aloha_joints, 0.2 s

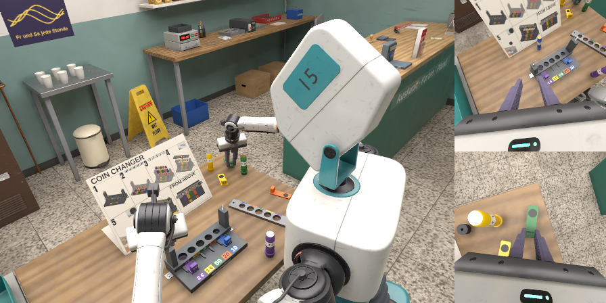R joints 82 43 -87 51 -106 75 52, 640 -463 32, 21 -18 -96, -67 -75 0, 23. L joints 74 66 -46 124 -88 86 16, 450 213 242, 42 -35 -84, -65 -76 0, 44. Torso joints 315. Base. Camera -29 600 878, 46 -71 -53, -86 -51 -6
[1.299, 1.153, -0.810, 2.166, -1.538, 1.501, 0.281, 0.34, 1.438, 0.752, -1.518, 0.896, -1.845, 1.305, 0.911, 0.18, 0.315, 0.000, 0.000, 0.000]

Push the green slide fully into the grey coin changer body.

[1.287, 1.159, -0.813, 2.174, -1.545, 1.488, 0.280, 0.34, 1.468, 0.792, -1.513, 1.001, -1.846, 1.346, 0.955, 0.01, 0.320, 0.000, 0.000, 0.000]
